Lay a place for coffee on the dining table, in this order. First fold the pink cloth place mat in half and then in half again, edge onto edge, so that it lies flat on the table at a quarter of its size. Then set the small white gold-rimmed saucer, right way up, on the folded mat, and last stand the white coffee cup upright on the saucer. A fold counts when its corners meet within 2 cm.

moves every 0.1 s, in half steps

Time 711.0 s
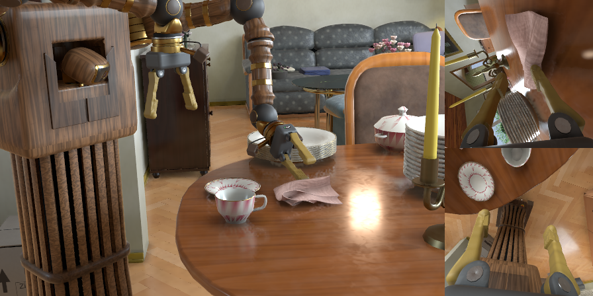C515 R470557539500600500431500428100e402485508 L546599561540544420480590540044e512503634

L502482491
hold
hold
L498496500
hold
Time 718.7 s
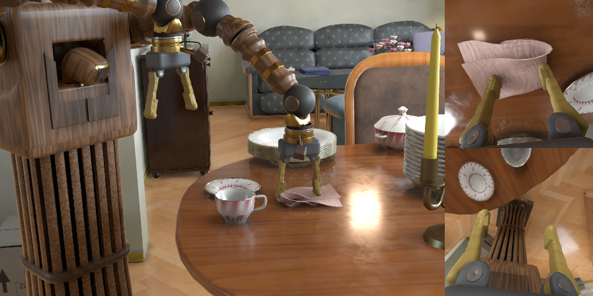C515 R470557539500600500431500428100e402485508 L539610552500600501401500484071e489507590

hold
hold
hold
hold
L491504508498500502490
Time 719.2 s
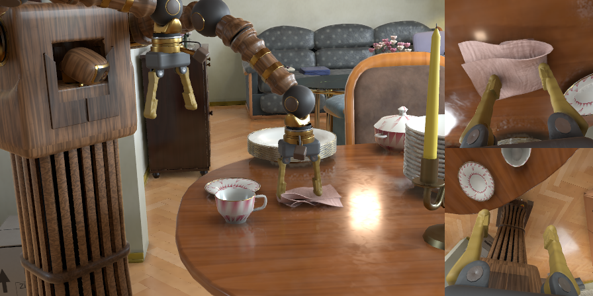C515 R470557539500600500431500428100e402486508 L540610552501600500401501484071e488507590

L491504508498500502490
L491504508500500502490
L489504506501500504494
hold
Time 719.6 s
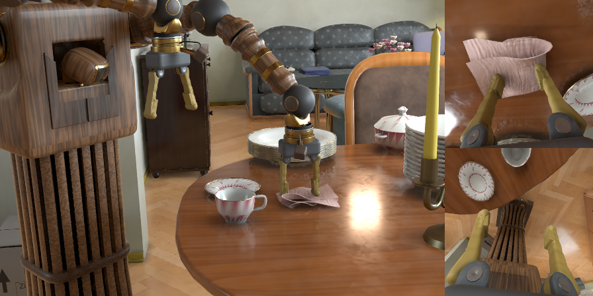C515 R470557539500600500431500428100e402486508 L540610552501600500401501484056e488507590

hold
hold
hold
L489506506500500502490
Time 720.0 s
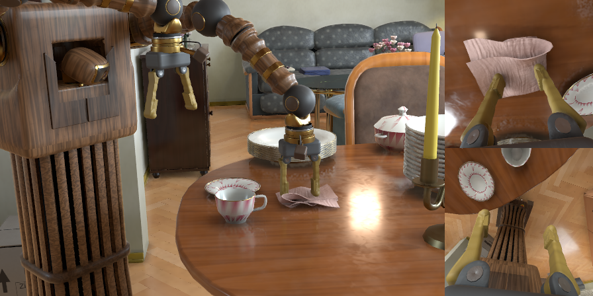C515 R470557539500600500431500428100e402485508 L540610552501600500401501484053e489507590

L489506506500500502490
L489506508500500502490
hold
hold
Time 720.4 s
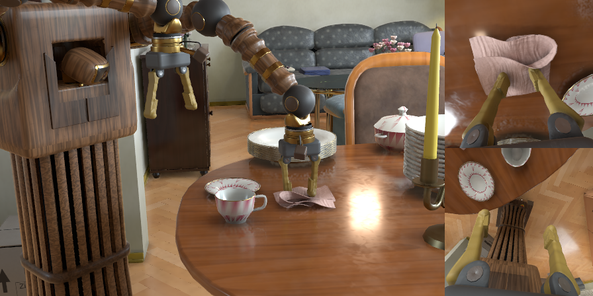C515 R470557539500600500431500428100e402485508 L540610552501600500401501484037e489507590

L489506506501500504497
hold
hold
hold
hold
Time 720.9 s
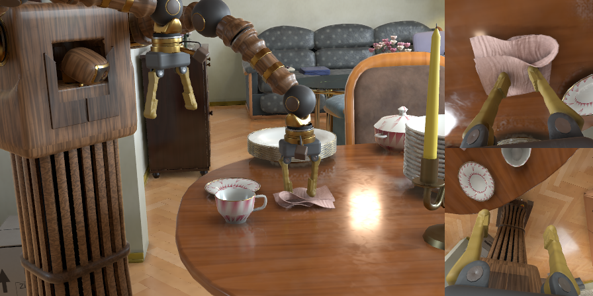C515 R470557539500600500431500428100e402485508 L540610552501600500401501484035e489508590

L492504522
L495504536
L500504551e515528513
L506504560e517528513
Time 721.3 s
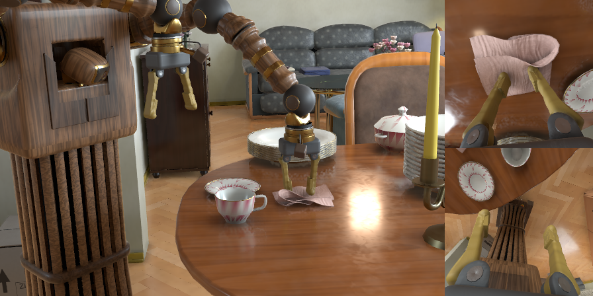C515 R470557539500600500431500428100e402486508 L540610556500600500401500484035e489506591

L509504564e520526516
L508502562
L507492556
L505478546
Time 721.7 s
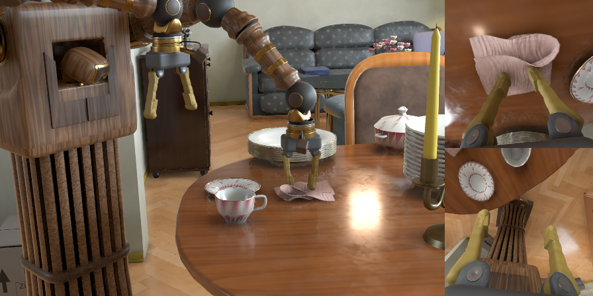C515 R470557539500600500431500428100e402485508 L542610564500600500401500484034e491502594

L502458532500502500500
L500440518498508498500
L500440512497530495500
L504452511494550493500
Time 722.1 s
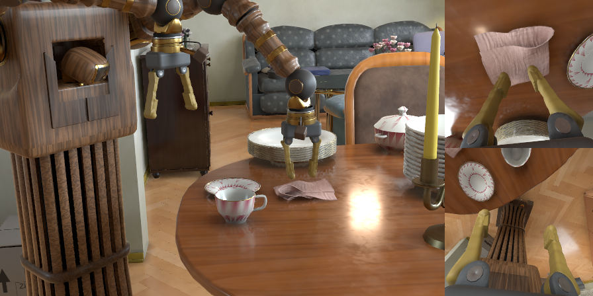C515 R470557539500600500431500428100e402485508 L543602567501600499400501492034e491495596

L506468511494570489500
L506478511491580487500
L504484511491586487500
L504486511491586487500
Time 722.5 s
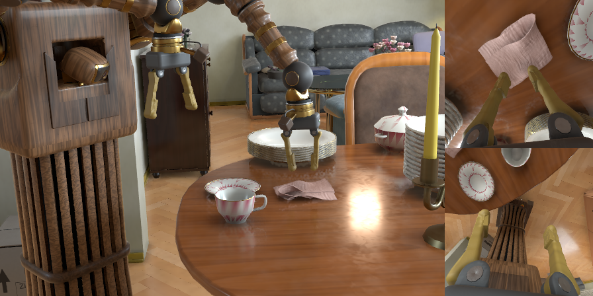C515 R470557539500600500431500428100e402485508 L544599568506600493406508533034e494489602

L506486511491586487500
L506488511491588487500
L506486511491588486500
L504486511491588486500
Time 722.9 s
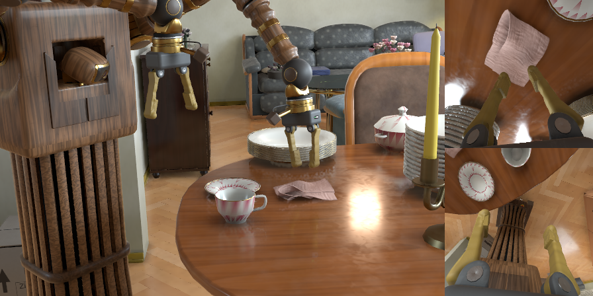C515 R470557539500600500431500428100e402485508 L546598569507599487428514567034e498486611

L504486509491586487500
L504488509491582487500
L504488507492568489500
L502492508494552491500
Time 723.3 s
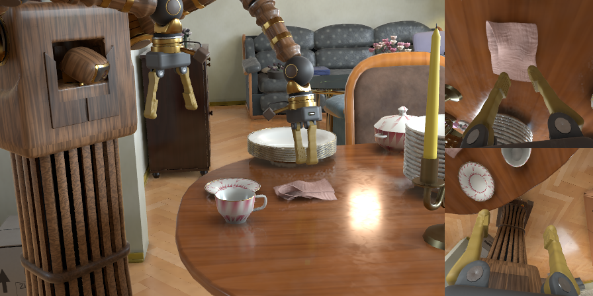C515 R470557539500600500431500428100e402485508 L547596570506598479464522591034e503486620

L499492506497532495500
hold
hold
L496498503
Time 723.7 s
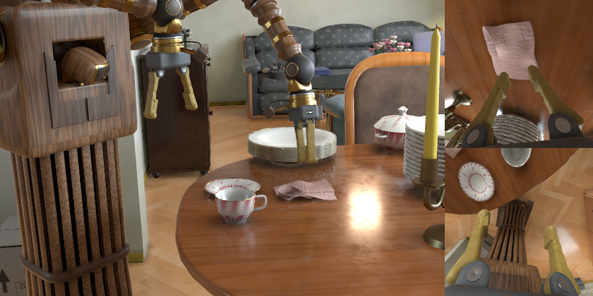C515 R470557539500600500431500428100e402485508 L547596570505597477478524595034e504486624

hold
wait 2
L493512495511502502537
L489528488524502505500
L485544478534504507500
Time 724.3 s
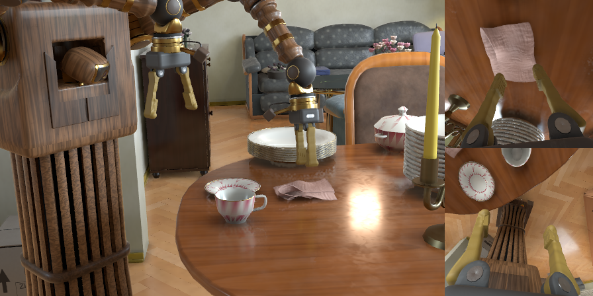C515 R470557539500600500431500428100e402485508 L547598569504599483478517596061e504488621

L483552475538504509500
L482548481532504506500
L485540489521502504500
L489534498
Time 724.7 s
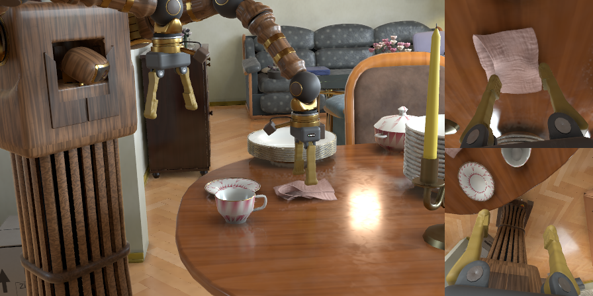C515 R470557539500600500431500428100e402485508 L545605566500600499480501598071e501497608

L494530501
L495530503
L496528503
hold
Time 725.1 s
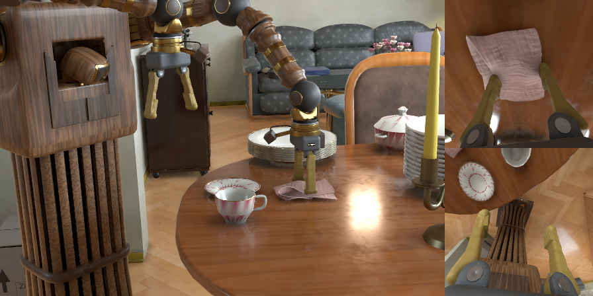C515 R470557539500600500431500428100e402485508 L545610566499600500479499598071e501502606

L497510505
hold
L495506505
hold
hold
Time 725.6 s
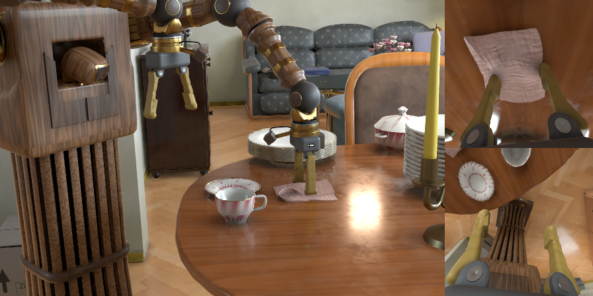C515 R470557539500600500431500428100e402485508 L545611566500600499480501598071e501503607

L495506505502500502490
L495506505502500502490
L495506507502500502490
L494506509504500501492
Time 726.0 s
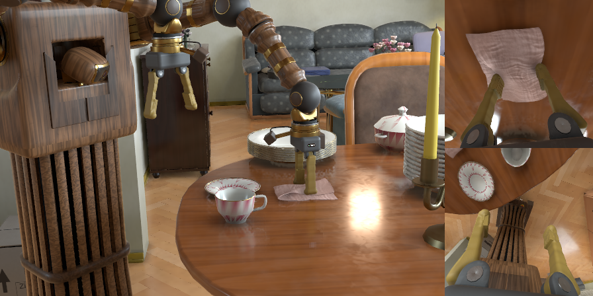C515 R470557539500600500431500428100e402485508 L545611565500600499480501598061e501503607

hold
hold
hold
hold
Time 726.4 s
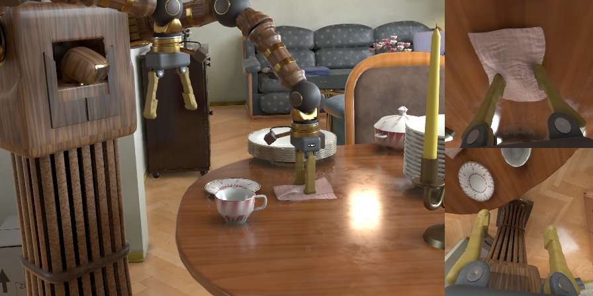C515 R470557539500600500431500428100e402485508 L545610565500600499479501598054e501503606

L494506511502502500490
L494506509502502500490
L494506511502500502490
L494506509502500502500
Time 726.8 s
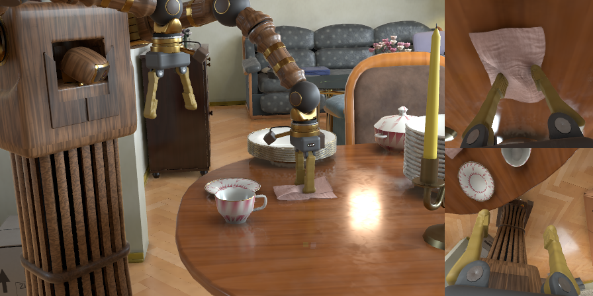C515 R470557539500600500431500428100e402485508 L545610565500600499480501598045e501502606

hold
hold
hold
hold
L496508509502500502497
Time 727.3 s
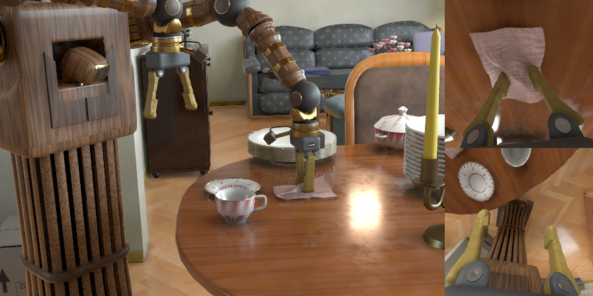C515 R470557539500600500431500428100e402485508 L545610565500600499480501598036e501503606

hold
hold
L496506509502500500500
hold
hold
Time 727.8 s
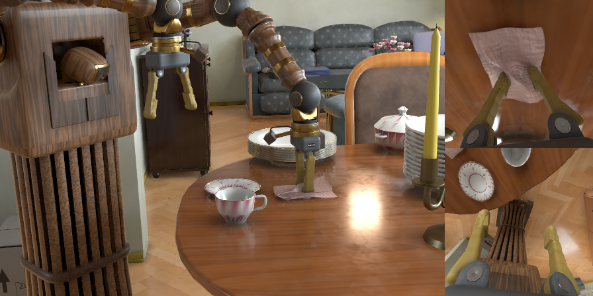C515 R470557539500600500431500428100e402485508 L545610565500600499480501598034e501503606

hold
L495494507e492536481
L496478509e495524485
L494464511498500500500
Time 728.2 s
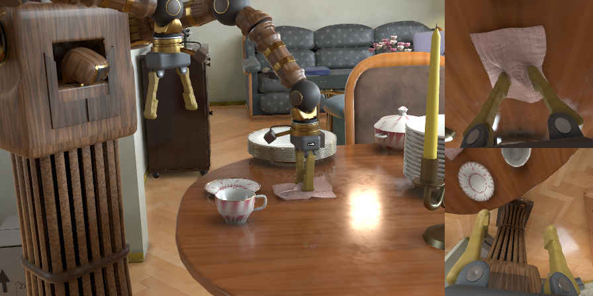C515 R470557539500600500431500428100e402486508 L545610566500600500480500598034e501502606

L495452515491500498500
L497458527478500494500
L496472540466500493500
L495484548455500491500
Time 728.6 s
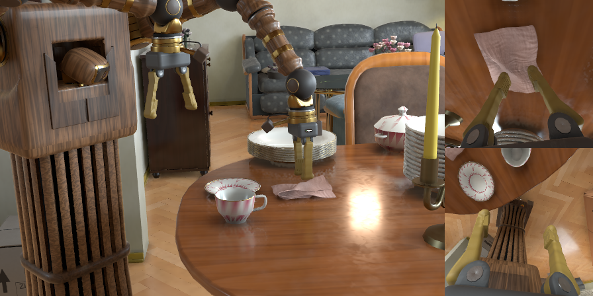C515 R470557539500600500431500428100e402485508 L545604570502599488480512597034e502493612

L492490551453500491500
L491492545457500490500
L491492537466500493500
L495494524476500495500
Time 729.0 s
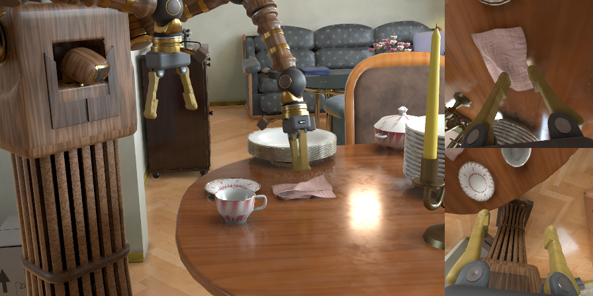C515 R470557539500600500431500428100e402486508 L544603576507594467481534592034e508490631

hold
hold
hold
hold
hold
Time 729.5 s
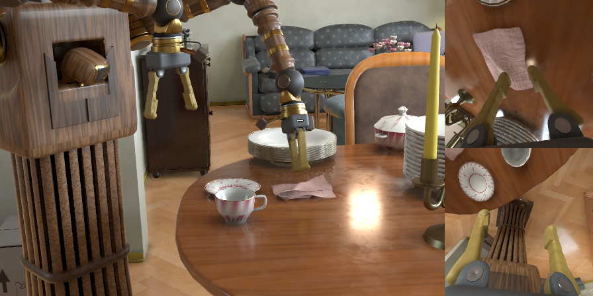C515 R470557539500600500431500428100e402486508 L544603577507593463481537591034e509490636

hold
hold
L497498505
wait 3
L504504501496500499516
L514514499489500498500
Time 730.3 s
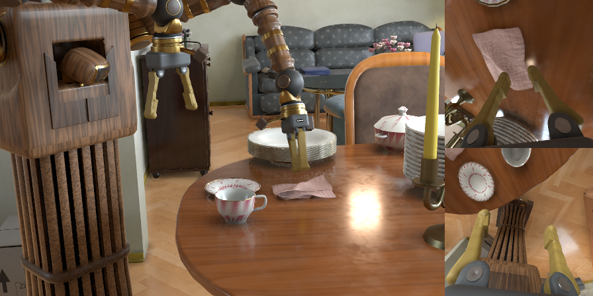C515 R470557539500600500431500428100e402485508 L544603577508593463481538591034e509490637

L518520498487500498500
L518524498489500498500
L513520495493500497500
L506516491
